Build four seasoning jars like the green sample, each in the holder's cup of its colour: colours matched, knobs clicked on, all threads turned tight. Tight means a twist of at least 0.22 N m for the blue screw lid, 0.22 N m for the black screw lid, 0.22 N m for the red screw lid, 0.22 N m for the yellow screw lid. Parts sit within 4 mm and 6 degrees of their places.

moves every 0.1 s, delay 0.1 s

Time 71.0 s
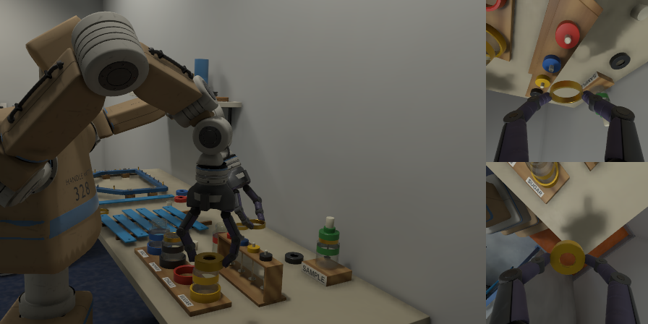C510 R488584454500600500597500475049t500468645i500533646e452493415 L511591535546586476547499588047t500531645i500468646e448516596

L465488460500504501500
L464491460499504500500
L463494460499504500500
L464499462500504500500
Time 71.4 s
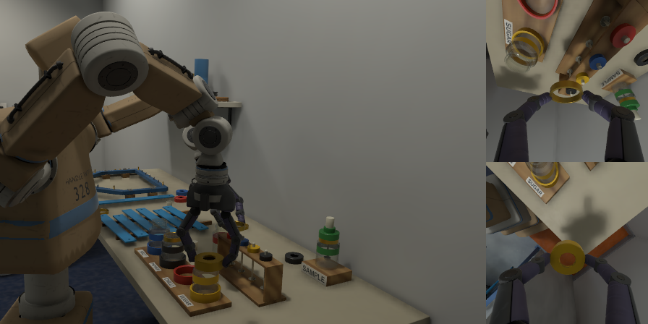C510 R488584453500600500597500475049t500468645i500533646e452493415 L497587517545585473551500586047t500531645i500468646e449511586

L464506462500506500500
L471516469499506500500e504507475
L480526480499506500500e506514483
L489525491499505500500
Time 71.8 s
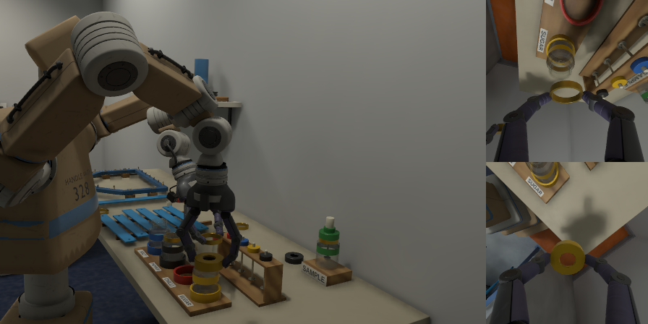C510 R488584453500600500597500475049t500468645i500533646e452493415 L484592502543585470558500582047t500531645i500468646e450511574

L495513498
hold
hold
hold
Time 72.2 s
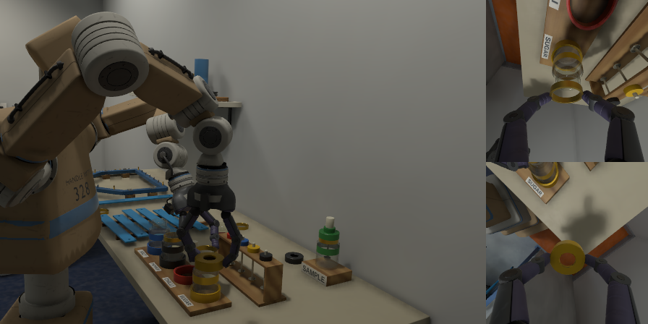C510 R488584454500600500597500475049t500468645i500533646e452493415 L483597501541585468561501580047t500531645i500468646e451515572

hold
hold
L499498503
hold
L499499502
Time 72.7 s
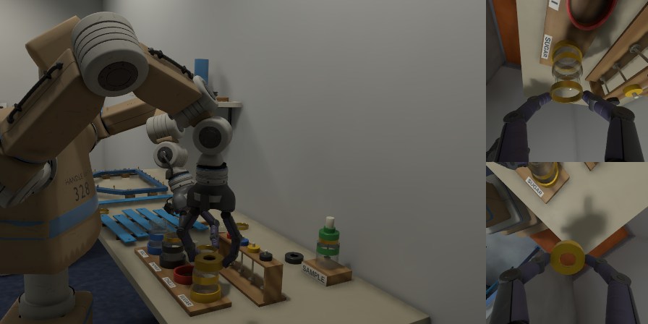C510 R488584453500600500597500475049t500468645i500533646e452493415 L483597501541585468561501580047t500531645i500468646e451515573

hold
hold
L499501502
L499504502501500499500
L499507502
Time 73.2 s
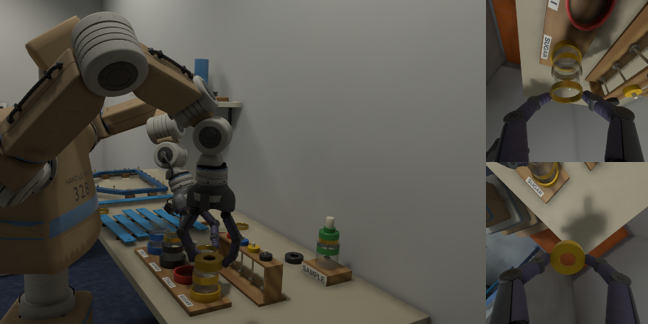C510 R488584453500600500597500475049t500468645i500533646e452493415 L483598501541585468561501580047t500531645i500468646e451515573

L499508501
L499509501
L499511501
L498512501
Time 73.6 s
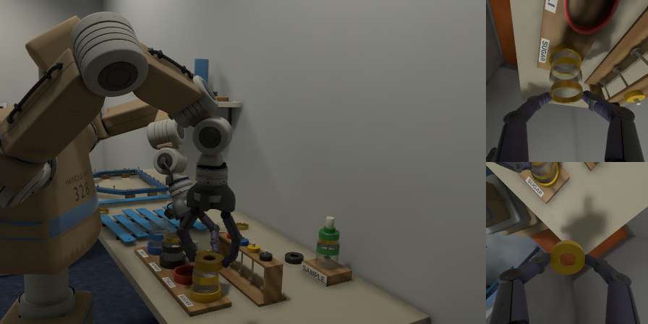C510 R488584453500600500597500475049t500468645i500533646e452493415 L483602502542585469561499580047t500531645i500468646e452518572

L498512501
L499506500
hold
L498499501
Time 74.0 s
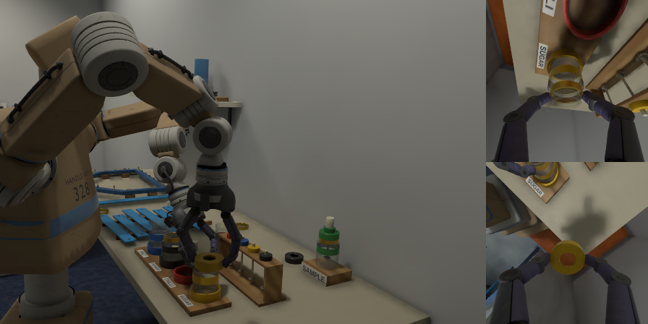C510 R488584453500600500597500475049t500468645i500533646e452493415 L483606502542585469561499580047t500531645i500468646e453521572

hold
Lt500481495i500527492
Lt500494499i500510499
L499498501t500501500i500499500
Lt500503500i500497500
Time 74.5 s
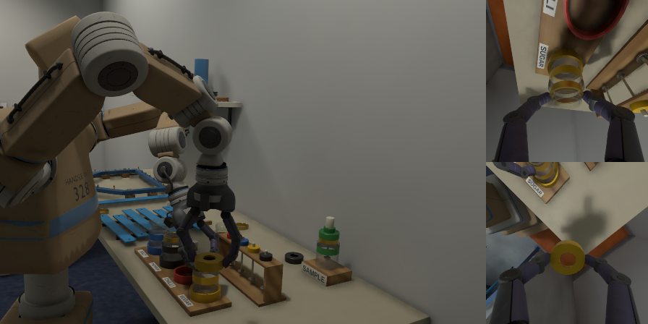C510 R488584453500600500597500475049t500468645i500533646e452493415 L483606502542585469561499580048t500532646i500467646e453521572

R499499504 L498496502t500504500i500495500
R498500517 L493486505t500515500i500486500
R496502533 L488475511500500501500i500488500
R494504546 L486469521504500506500t500509500
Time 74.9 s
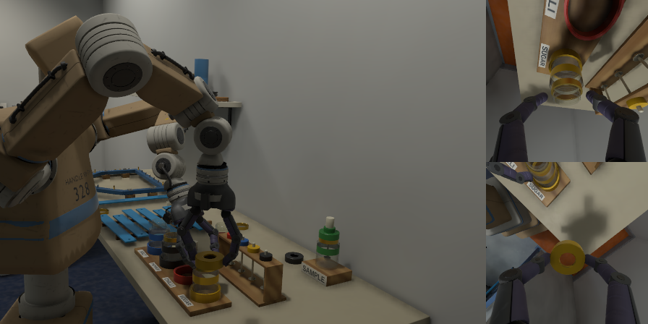C510 R488584456500600500597500475049t500468645i500533646e453493417 L482604502542585469561499580061t500539646i500461646e453520573

R494506552 L488469530509500511500e488471516
R495507554 L494475540510500512500e488475521
R495508552 L500483546509500511500
R494510552 L503490549508500510500
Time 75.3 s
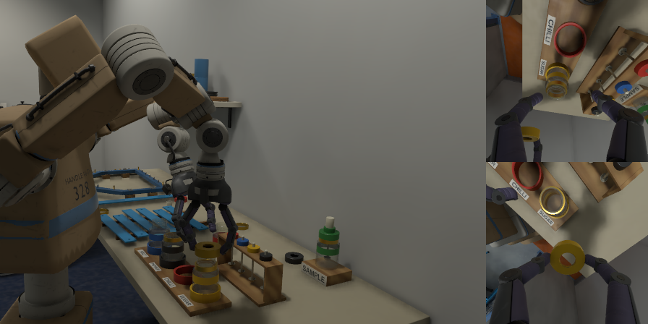C510 R486587479500600499597500475049t500468645i500533646e458495433 L477592517530593478561500580078t500548646i500453646e448509580

R494513551 L505494551507500509500
R495518542 L506497551506500508500
R496521530 L507498550506500507500
R498513515501500500500 L508499548507499507500
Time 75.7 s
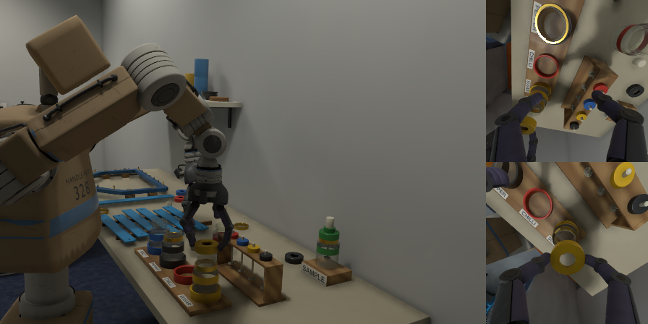C510 R483595499499600499597500475049t500468645i500533646e460500451 L479590539517598486561500579078t500548646i500453646e445507594

L508499547507500508500e494498512
R499499498 L508499547507500508500e495497508
L507500545507500508500e498499504
L506500535506500506500e500500499
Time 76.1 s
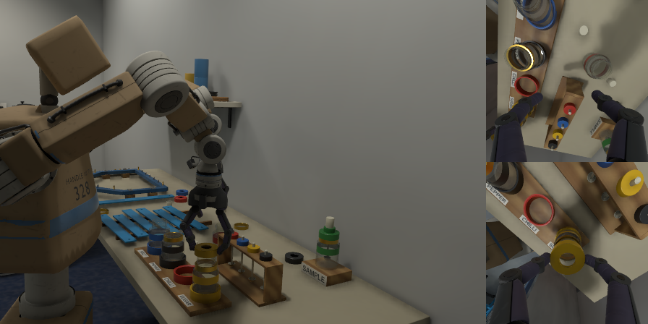C510 R483597501499600500597501475049t500468645i500533646e461503454 L482591560506600495561501580078t500548646i500453646e441506601

R499499499 L504500525505500504500
L501499512
hold
hold
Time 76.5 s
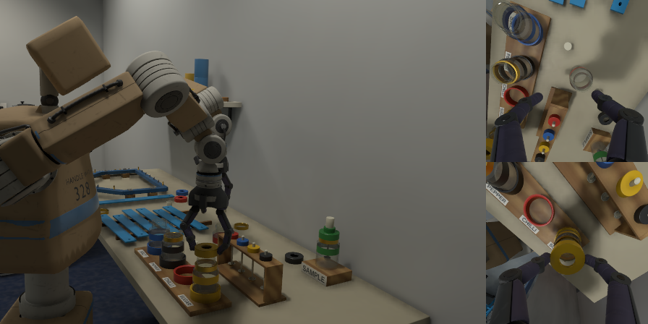C510 R483597501499600500597501475049t500468645i500533646e461503454 L483591569500600500561500579078t500548646i500453646e441506601

L499499499
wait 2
L499499498
R499499498 L499499497
hold
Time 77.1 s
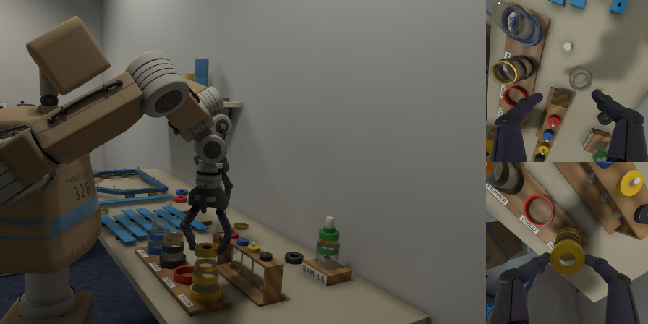C510 R483597501499600500597501475049t500468645i500533646e461503454 L483591569500600500561500579078t500548646i500453646e441506601

hold
hold
R499503500
R499507500
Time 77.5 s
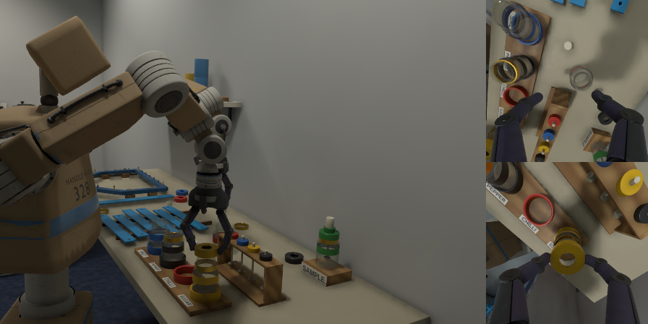C510 R483597501499600500597501475049t500468645i500533646e461503454 L484591569500600500561500579078t500548646i500453646e441506601

R499510500
R498511499
R499507499
hold
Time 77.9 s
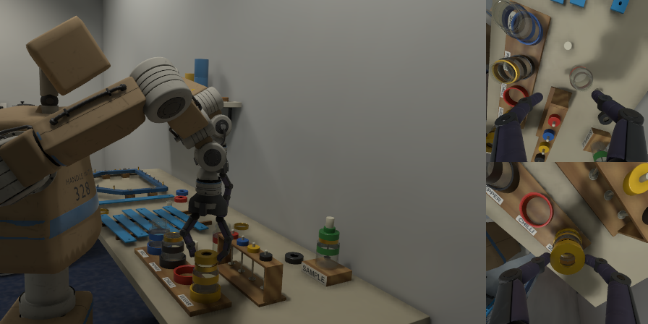C510 R483602501499600500597501475049t500468645i500533646e463506455 L484591569500600500561500579078t500548646i500453646e441506601

hold
hold
R499503499500524500500t500529490i500457483
R499505499499547500500t500543479i500442465
R499505499499557500500t500545477i500439461
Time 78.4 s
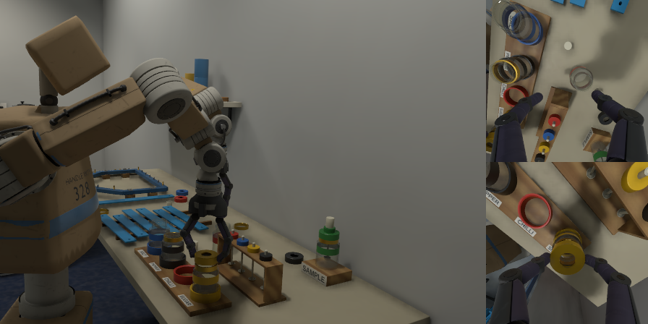C510 R483602502500600500593500463048t500468645i500533646e463507455 L483591569500600500561500579078t500548646i500453646e441506600

R499505499500558500500t500545476i500438460
R499504499500559500500t500544477
R499504499500559500500
R499504499500560500500
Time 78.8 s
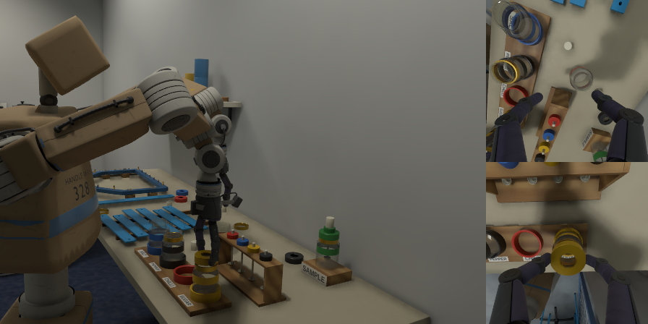C510 R483602502500600500535500406047t500469645i500534645e466512453 L483591569500600500561500579078t500548646i500453646e441506600

R499504498500559500500e505511499
R499504498500560500500e502505501
R498504498500558500500e501503501
R498504498500558500500e502505500
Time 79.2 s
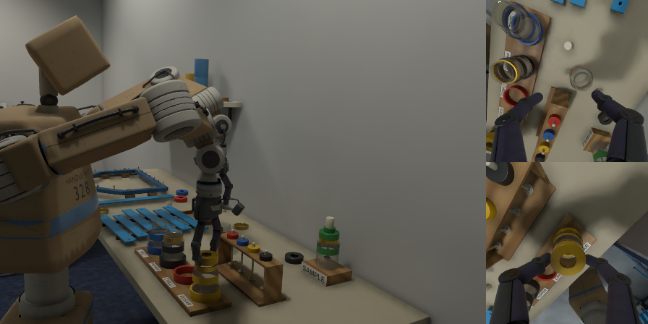C510 R484602502500600500451500413047t500470644i500534645e468515452 L483591569500600500561500579078t500548646i500453646e441506600

R498504499500559500500e501503501
R498504499500559500500e502505501
R498504499500559500500e501503501
R498504499500559500500e501503501
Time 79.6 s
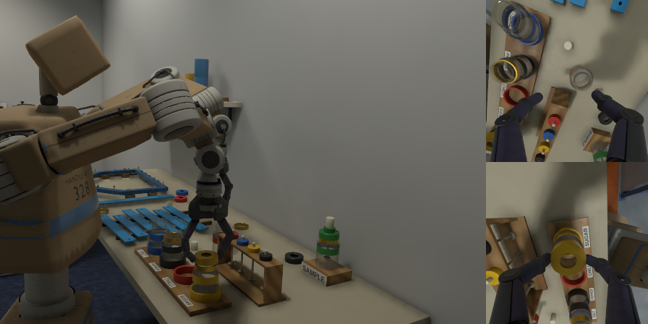C510 R484602501500600500402500478047t500469644i500533645e468515452 L483591568500600500561500579078t500548646i500453646e441506600

R498504499500559500500e501504501
R498504499500558500500e501503501
R498504500500558500500e502505501
R498504500500559500500e501503502
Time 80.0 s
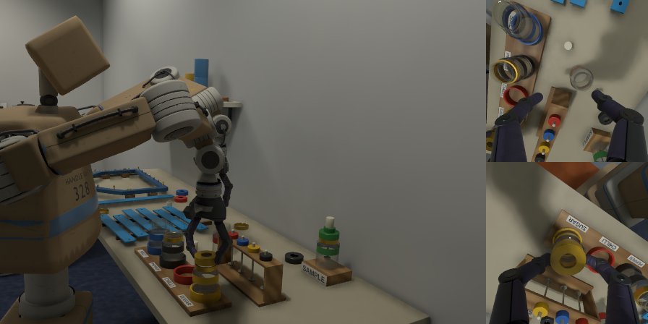C510 R484603501500600500420500559047t500469644i500533645e468515452 L483591568500600500561500579078t500548646i500453646e441506600

R498504500500560500500e501504502
R498504500500559500500e501504502
R498504500500558500500e501504503
R498504500500558500500e501504503
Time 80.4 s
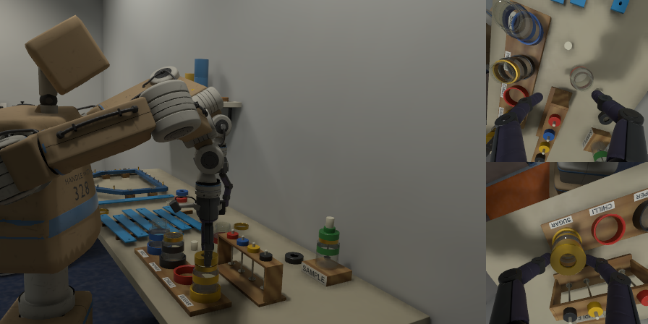C510 R483603501500600500493500600047t500469644i500533645e468515452 L483591568500600500561500579078t500548646i500453646e441506600

R499504500500559500500e500502503
R499504500500560500500e501504503
R499504500500556500500
R499504500500536500500
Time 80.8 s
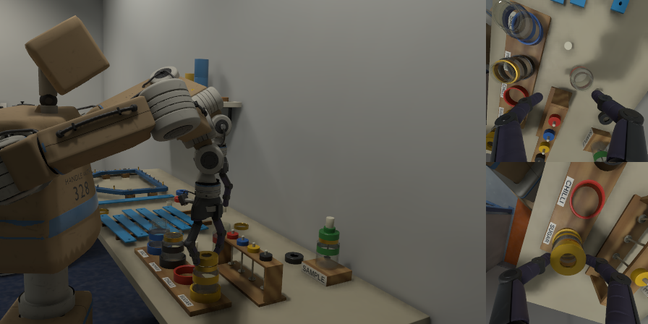C510 R483603501500600500569500572047t500469644i500533645e468515452 L483591568500600500561500579078t500548646i500453646e441506600

R499504499500513500500
hold
hold
R499500499t500535486i500448475
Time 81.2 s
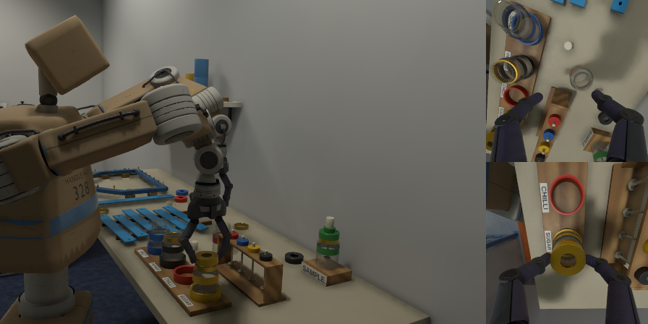C510 R483603501500600500589500546047t500469644i500533645e469516452 L483591569500600500561500579078t500548646i500453646e441506600

R499497499500499500500t500513497i500480496
R499497499500494500500t500499500i500501500
R499497499500485501500t500497500i500502500
R499497499500466501500t500496500i500504500
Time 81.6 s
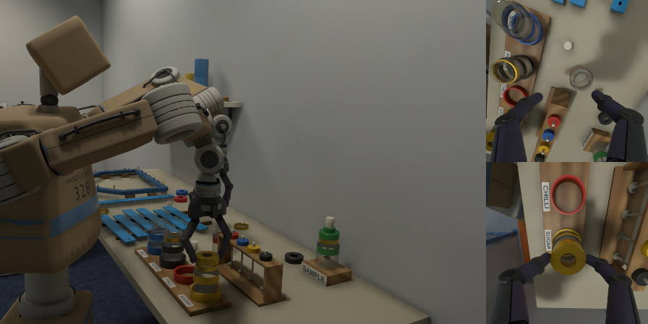C510 R483602501500600500585500552052t500467645i500536646e469516452 L484591569500600500561500579078t500548646i500453646e441506600

R499497499500449500500t500493500i500505500
R499498499501443500500t500493501i500504500e494488504
R499499499500441500500i500502500
R499499499500439500500t500499501 L498499499
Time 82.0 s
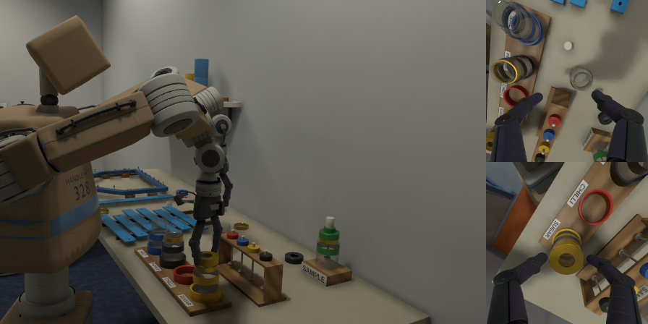C510 R483602501500600500529500596064t500459645i500540646e467512453 L483591569500600500561500579078t500548646i500453646e441506601

R499499499500439500500
R499499499501440500500
R499499499500440500500e492489506
R499498499500441500500
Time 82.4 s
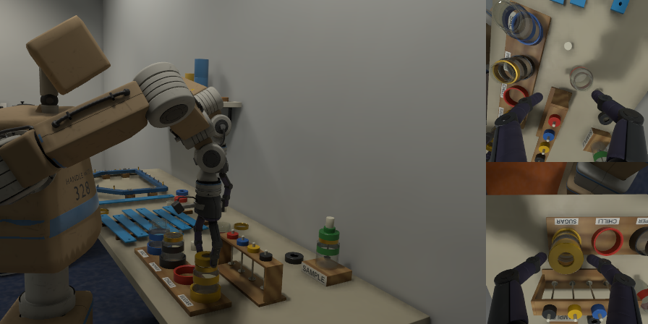C510 R484602501500600500444500583064t500459646i500540646e464508454 L483591569500600500561500579078t500548646i500453646e441506601

R498498499500441500500
R499499499500439500500
R499499499500440500500e497498504
R499499499501441500500e500501501
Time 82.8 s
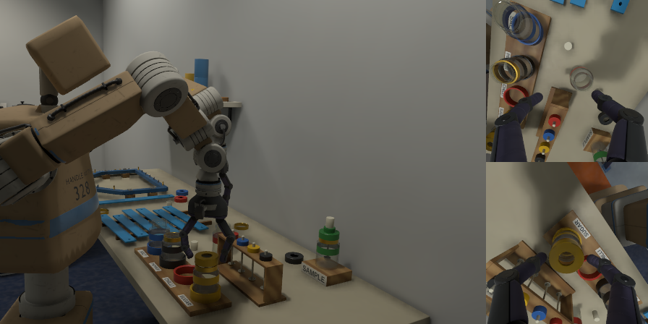C510 R483602501500600499402500520064t500459646i500540646e461503457 L483591569500600500561500579078t500548646i500453646e441506601

R499499499500440500500e502503500
R499499498500439500500
R499499499500440500500e500501502
R499498499500440500500e501502500
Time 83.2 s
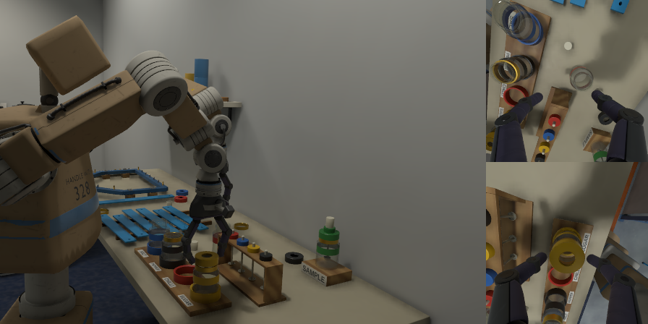C510 R484602501500600500430500429064t500459646i500540646e460503457 L483591569500600500561500579078t500548646i500453646e441506601

R499499499500441500500e502503500
R499499499500440500500
R499499499500440500500e501501501
R498499499500439500500e503504498
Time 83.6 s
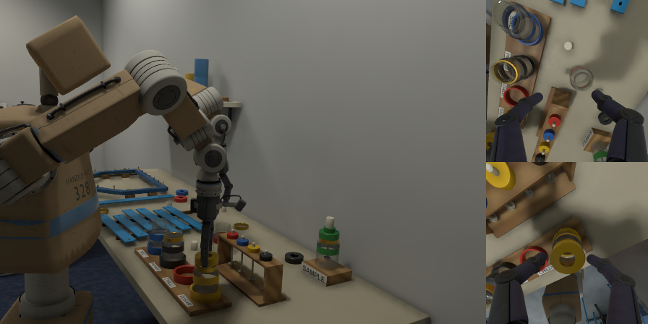C510 R484602501500600499510499400064t500459646i500540646e460503457 L483591569500600500561500579078t500548646i500453646e441506601

R498499499501444501500
R499499499500464500500e501502500
R499498499500486500500
hold
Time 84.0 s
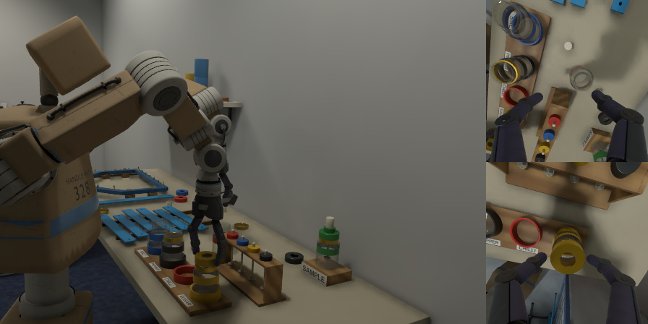C510 R483602501500600500568500427064t500459646i500540646e460503457 L483591569500600500561500579078t500548646i500453646e441506601

hold
Rt500506500i500494500
R499499499t500502500i500498500
Rt500513498i500481497
Rt500505500i500496500
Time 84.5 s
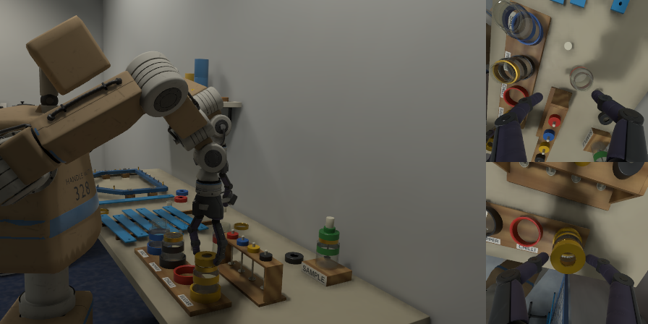C510 R483602501500600500568500427058t500463646i500537646e461503456 L483591569500600500561500579078t500548646i500453646e441506601

Rt500501500i500502501
Rt500519495i500474493
Rt500535486i500449476
Rt500545477i500438459
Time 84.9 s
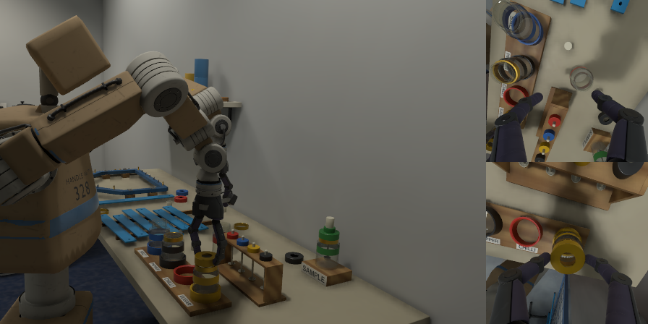C510 R483602501500600500568500427050t500467646i500534646e461503456 L483591569500600500561500579078t500548646i500453646e441506601

R499499499500501500500
R499500499500511500500t500545477i500439459
R499501499500523500500t500543478i500439461
R499503499500539499500t500543479i500440462
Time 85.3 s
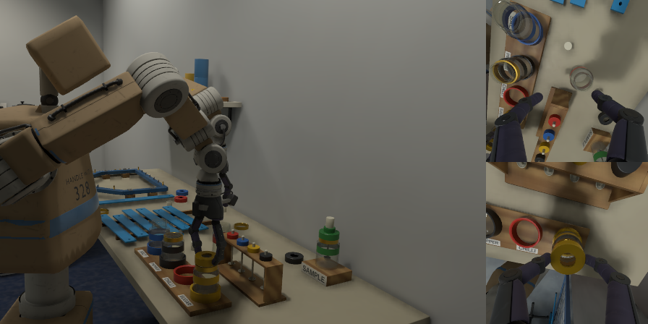C510 R484602501500600500564500423047t500469645i500533646e461504456 L483591569500600500561500579078t500548646i500453646e441506601

R499504499500551499500
R499504499500558500500
R500504499500559501500
R500504498500559500500t500542480i500440463
